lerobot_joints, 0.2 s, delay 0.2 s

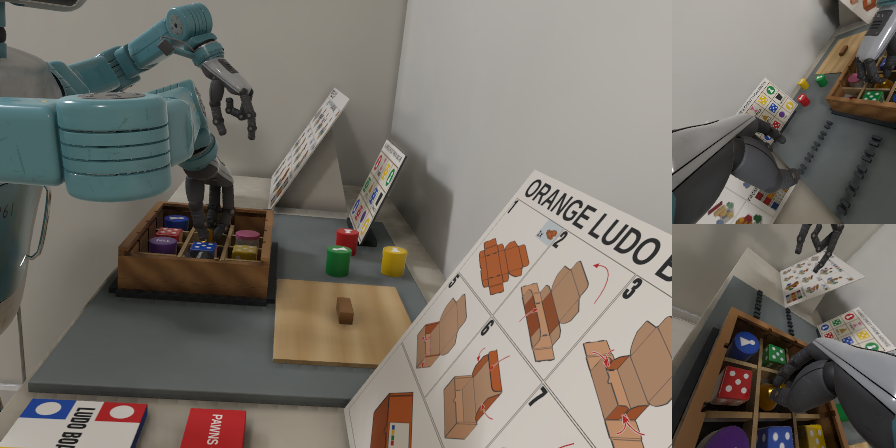R joints 113 26 -89 121 73 -61 40, 455 29 61, 0 0 -100, 49 87 0, 2, tips 15 39 124, 21 56 125, 4 57 125. L joints 153 84 -102 128 98 -80 26, 456 320 186, 0 0 -100, -94 34 0, 20, tips 15 -33 124, 21 -97 125, 5 -40 64. Torso joints 130. Base. Camera 557 -915 347, 10 96 -26, 99 -8 10
{"right_j1.pos": 112.9, "right_j2.pos": 26.5, "right_j3.pos": -88.6, "right_j4.pos": 121.2, "right_j5.pos": 72.9, "right_j6.pos": -60.9, "right_j7.pos": 40.3, "right_grip.pos": 2, "right_thumb_x.pos": 15.4, "right_thumb_y.pos": 39.2, "right_thumb_z.pos": 123.8, "right_index_x.pos": 21.2, "right_index_y.pos": 55.9, "right_index_z.pos": 124.8, "right_middle_x.pos": 4.3, "right_middle_y.pos": 56.8, "right_middle_z.pos": 125.0, "left_j1.pos": 153.4, "left_j2.pos": 84.3, "left_j3.pos": -102.2, "left_j4.pos": 127.6, "left_j5.pos": 98.1, "left_j6.pos": -79.9, "left_j7.pos": 26.0, "left_grip.pos": 21, "left_thumb_x.pos": 15.3, "left_thumb_y.pos": -33.5, "left_thumb_z.pos": 124.0, "left_index_x.pos": 21.2, "left_index_y.pos": -97.2, "left_index_z.pos": 125.1, "left_middle_x.pos": 5.3, "left_middle_y.pos": -40.4, "left_middle_z.pos": 64.0, "t1.pos": 129.8, "forward.pos": 0.0, "left.pos": 0.0, "turn_left.pos": 0.0}

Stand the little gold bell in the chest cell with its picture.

{"right_j1.pos": 112.7, "right_j2.pos": 26.5, "right_j3.pos": -88.8, "right_j4.pos": 121.4, "right_j5.pos": 72.5, "right_j6.pos": -60.8, "right_j7.pos": 40.6, "right_grip.pos": 0, "right_thumb_x.pos": 15.9, "right_thumb_y.pos": 42.2, "right_thumb_z.pos": 123.3, "right_index_x.pos": 21.2, "right_index_y.pos": 53.4, "right_index_z.pos": 124.3, "right_middle_x.pos": 4.3, "right_middle_y.pos": 54.8, "right_middle_z.pos": 124.5, "left_j1.pos": 151.4, "left_j2.pos": 80.7, "left_j3.pos": -103.1, "left_j4.pos": 127.3, "left_j5.pos": 95.3, "left_j6.pos": -77.5, "left_j7.pos": 30.7, "left_grip.pos": 21, "left_thumb_x.pos": 15.1, "left_thumb_y.pos": -33.8, "left_thumb_z.pos": 124.0, "left_index_x.pos": 21.2, "left_index_y.pos": -97.2, "left_index_z.pos": 125.2, "left_middle_x.pos": 5.3, "left_middle_y.pos": -39.7, "left_middle_z.pos": 64.4, "t1.pos": 129.8, "forward.pos": -0.1, "left.pos": 0.1, "turn_left.pos": 0.0}
